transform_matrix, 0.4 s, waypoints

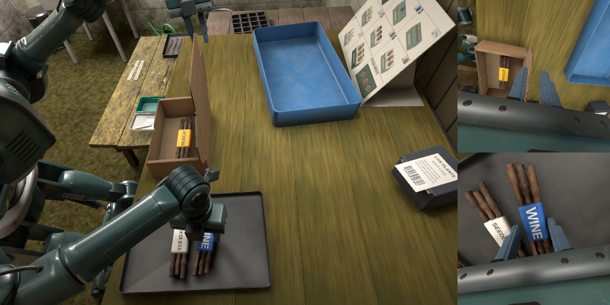R 526 -325 890, -1 0 -100, 95 -31 0, 46. L 605 140 1103, 9 -12 -99, 98 -16 11, 22. Base. Camera 583 -596 1515, 5 62 -78, 98 -18 -8
right matrix: 0.315 0.949 -0.006 0.526 0.949 -0.315 -0.003 -0.325 -0.004 -0.004 -1.000 0.890; gripper: 0.046
left matrix: 0.168 0.982 0.087 0.605 0.981 -0.157 -0.117 0.140 -0.101 0.105 -0.989 1.103; gripper: 0.022
base: 0.000 0.000 0.000

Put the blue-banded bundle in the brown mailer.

right matrix: 0.315 0.949 -0.004 0.526 0.949 -0.315 -0.002 -0.325 -0.003 -0.003 -1.000 0.877
left matrix: 0.167 0.982 0.086 0.605 0.981 -0.157 -0.116 0.141 -0.100 0.104 -0.990 1.103
